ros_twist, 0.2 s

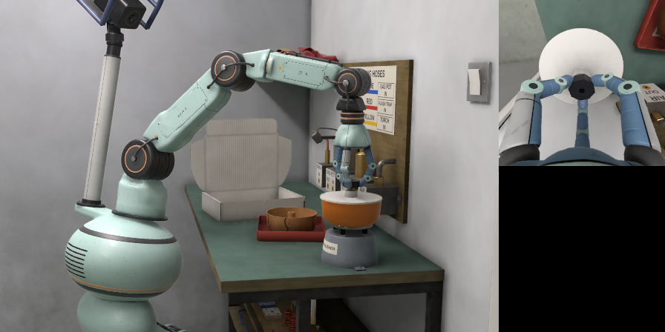R 209 -565 208, 1 0 -100, 93 37 1, 32, tips 0 -23 145, 21 13 146, -20 14 146. Base. Camera -1020 -1563 477, 66 74 -15, 75 -66 0

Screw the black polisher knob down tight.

twist: {linear: {x: -0.003, y: 0.003, z: 0.000}, angular: {x: -0.02, y: -0.01, z: -2.05}}
gripper: {position: 0.017}
thumb: {thumb_x: 0.000, thumb_y: 0.000, thumb_z: 0.000}
index: {index_x: -0.001, index_y: -0.005, index_z: 0.001}
middle: {middle_x: -0.005, middle_y: -0.006, middle_z: 0.001}
cmd_vel: {linear: {x: 0.000, y: 0.000}, angular: {z: 0.00}}
